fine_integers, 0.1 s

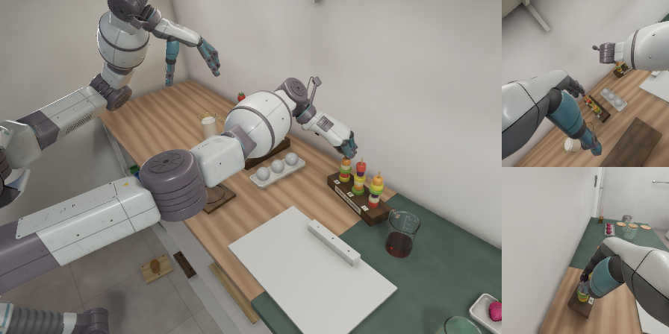R 1071 23 152, 45 12 -88, 25 -97 0, 4, tips 21 40 154, 23 76 156, 9 55 93. L 688 274 398, 0 0 -100, -100 0 0, 119, tips 22 14 152, 30 -130 154, 6 -130 154. Base. Camera 584 -700 756, 19 78 -60, 94 -32 -11
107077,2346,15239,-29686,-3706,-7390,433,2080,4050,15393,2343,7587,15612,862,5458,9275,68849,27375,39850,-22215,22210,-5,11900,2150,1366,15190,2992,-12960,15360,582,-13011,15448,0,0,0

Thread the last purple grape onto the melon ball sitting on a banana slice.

107073,2347,15138,-29683,-3708,-7362,0,2080,4349,15193,2343,7287,15312,863,5468,9274,68895,27371,39813,-22218,22212,2,11900,2150,1366,15190,2991,-12960,15360,582,-13011,15448,-6,1,0
